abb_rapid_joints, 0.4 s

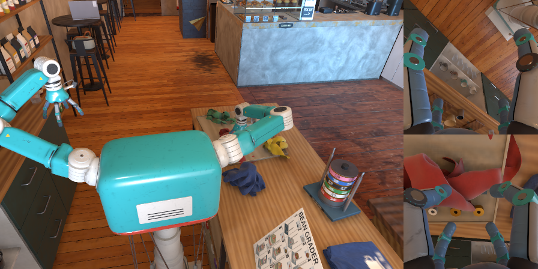R joints 64 85 -79 95 -85 70 64, 432 -482 121, 0 0 -100, -75 66 0, 68, tips 0 -41 123, 40 0 123, 0 40 123, -40 0 123. L joints 103 92 -61 108 -57 115 -42, 333 374 462, 0 0 -100, 0 -100 0, 126, tips 0 73 123, 73 0 123, 0 -73 123, -73 0 123. Torso joints 537. Base. Camera -738 20 1073, 79 -19 -59, -22 -98 2
T_ROB_R: MoveAbsJ [63.5,85.1,-78.5,95.4,-85.0,70.2,64.4], vmax, fine, tool0;
T_ROB_R: g_MoveTo 67.7;
T_ROB_R: Set_thumb [0.0,-40.6,122.9];
T_ROB_R: Set_index [40.4,0.0,122.7];
T_ROB_R: Set_middle [0.0,40.5,123.0];
T_ROB_R: Set_ring [-39.9,0.0,122.7];
T_ROB_L: MoveAbsJ [102.5,92.1,-61.2,107.9,-57.2,114.8,-42.3], vmax, fine, tool0;
T_ROB_L: g_MoveTo 126.1;
T_ROB_L: Set_thumb [0.0,72.7,123.1];
T_ROB_L: Set_index [72.8,0.0,123.1];
T_ROB_L: Set_middle [0.0,-72.8,123.1];
T_ROB_L: Set_ring [-72.8,0.0,123.1];
Set_torso [537.0];
Set_base [0.0,0.0,0.0];

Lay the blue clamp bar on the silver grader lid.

T_ROB_R: MoveAbsJ [65.1,72.1,-79.8,82.3,-86.8,70.0,64.2], vmax, fine, tool0;
T_ROB_R: g_MoveTo 67.8;
T_ROB_R: Set_thumb [0.0,-40.7,122.9];
T_ROB_R: Set_index [40.8,0.0,122.7];
T_ROB_R: Set_middle [0.0,40.8,123.0];
T_ROB_R: Set_ring [-40.2,0.0,122.8];
T_ROB_L: MoveAbsJ [102.6,92.1,-61.2,107.9,-57.1,114.9,-42.3], vmax, fine, tool0;
Set_base [-0.1,0.0,0.0];
